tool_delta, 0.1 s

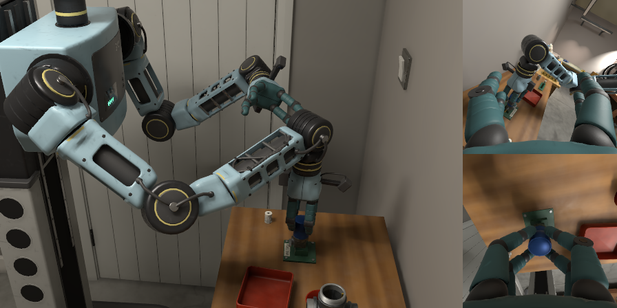R 148 643 869, -1 100 0, -27 0 -96, 11, tips 19 -13 130, 19 14 130, -19 11 129, -19 -12 129. L 94 446 998, 15 7 -99, -89 -43 -17, 112, tips 19 66 131, 19 -66 131, -19 -66 131, -19 66 131. Base. Camera 720, 0 48 88, 100 0 0

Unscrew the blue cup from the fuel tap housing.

R500500499500500453489t499511496i500482492m500488495r500514494 L500500500500500500500 B500500500
